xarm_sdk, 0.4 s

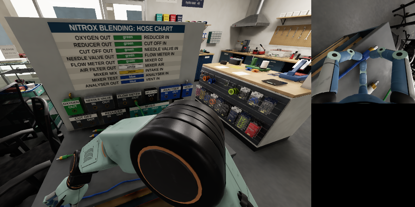R 329 463 7, -1 54 -84, 86 44 27, 17, tips 0 -11 133, 20 13 133, -13 7 132. Base. Head -17 32. Camera 68 183 562, 81 -25 -53, -30 -95 0
arm.set_servo_cartesian([329.0, 463.4, 7.2, 162.1, -27.5, 125.6])
arm.set_gripper_position(103)
arm.move_thumb(0.0, -11.3, 132.9)
arm.move_index(20.0, 12.6, 132.6)
arm.move_middle(-12.9, 7.5, 132.2)
base.move(0.0, 0.0, 0.0)
head.move(-17.3, 31.7)

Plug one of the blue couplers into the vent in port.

arm.set_servo_cartesian([328.9, 462.9, 6.9, 162.3, -27.4, 125.6])
arm.set_gripper_position(3)
arm.move_thumb(0.0, -9.6, 129.9)
arm.move_index(15.0, 8.6, 129.6)
arm.move_middle(-7.7, 4.4, 129.2)
base.move(0.1, 0.0, 0.0)
